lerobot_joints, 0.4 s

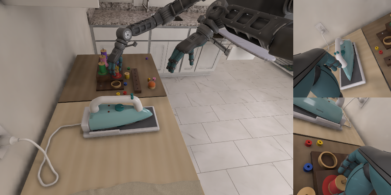R joints 28 42 -38 81 61 -47 -20, 594 -281 60, 2 0 -100, 82 57 2, 47, tips 15 15 125, 24 77 126, 7 78 126, -10 41 58. L joints 78 39 -94 136 38 -93 97, 395 60 254, 0 0 -100, -100 0 0, 96, tips 15 12 123, 21 -106 124, 4 -106 125, -13 -107 122. Torso joints 550. Base. Camera 778 494 567, -34 -65 -68, -91 42 6
{"right_j1.pos": 27.6, "right_j2.pos": 42.3, "right_j3.pos": -38.2, "right_j4.pos": 81.0, "right_j5.pos": 60.9, "right_j6.pos": -46.9, "right_j7.pos": -19.7, "right_grip.pos": 49, "right_thumb_x.pos": 14.9, "right_thumb_y.pos": 15.5, "right_thumb_z.pos": 124.5, "right_index_x.pos": 24.1, "right_index_y.pos": 77.2, "right_index_z.pos": 125.7, "right_middle_x.pos": 6.5, "right_middle_y.pos": 77.5, "right_middle_z.pos": 125.8, "right_ring_x.pos": -9.8, "right_ring_y.pos": 41.3, "right_ring_z.pos": 58.0, "left_j1.pos": 77.9, "left_j2.pos": 39.0, "left_j3.pos": -94.0, "left_j4.pos": 135.8, "left_j5.pos": 38.2, "left_j6.pos": -93.0, "left_j7.pos": 96.5, "left_grip.pos": 100, "left_thumb_x.pos": 15.0, "left_thumb_y.pos": 12.0, "left_thumb_z.pos": 123.1, "left_index_x.pos": 21.0, "left_index_y.pos": -105.7, "left_index_z.pos": 124.2, "left_middle_x.pos": 4.0, "left_middle_y.pos": -106.3, "left_middle_z.pos": 125.3, "left_ring_x.pos": -12.5, "left_ring_y.pos": -106.9, "left_ring_z.pos": 121.6, "t1.pos": 550.5, "forward.pos": 0.0, "left.pos": 0.0, "turn_left.pos": 0.0}

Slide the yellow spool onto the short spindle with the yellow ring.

{"right_j1.pos": 28.0, "right_j2.pos": 45.2, "right_j3.pos": -37.9, "right_j4.pos": 84.1, "right_j5.pos": 69.2, "right_j6.pos": -51.1, "right_j7.pos": -29.9, "right_grip.pos": 59, "right_thumb_x.pos": 14.8, "right_thumb_y.pos": 11.0, "right_thumb_z.pos": 124.5, "right_index_x.pos": 24.0, "right_index_y.pos": 83.1, "right_index_z.pos": 125.5, "right_middle_x.pos": 6.5, "right_middle_y.pos": 82.2, "right_middle_z.pos": 125.8, "right_ring_x.pos": -9.8, "right_ring_y.pos": 39.9, "right_ring_z.pos": 65.8, "left_j1.pos": 77.9, "left_j2.pos": 39.0, "left_j3.pos": -94.0, "left_j4.pos": 135.8, "left_j5.pos": 38.2, "left_j6.pos": -92.9, "left_j7.pos": 96.5, "left_grip.pos": 100, "left_thumb_x.pos": 15.1, "left_thumb_y.pos": 12.0, "left_thumb_z.pos": 123.1, "left_index_x.pos": 21.1, "left_index_y.pos": -105.7, "left_index_z.pos": 124.2, "left_middle_x.pos": 4.0, "left_middle_y.pos": -106.3, "left_middle_z.pos": 125.3, "left_ring_x.pos": -12.5, "left_ring_y.pos": -106.9, "left_ring_z.pos": 121.6, "t1.pos": 550.5, "forward.pos": 0.0, "left.pos": -0.1, "turn_left.pos": 0.0}
